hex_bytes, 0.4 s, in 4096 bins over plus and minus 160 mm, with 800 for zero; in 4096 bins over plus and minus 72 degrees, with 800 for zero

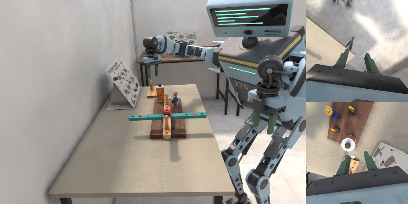R -28 408 1430, 1 100 -1, -86 0 -52, 42. L 350 406 689, 0 100 0, 45 -1 -89, 48. Base. Camera 617, -3 38 92, 100 7 0

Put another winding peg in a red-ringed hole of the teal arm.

31B5C991B7FA7FB8269E58008008008008008008F8800800800
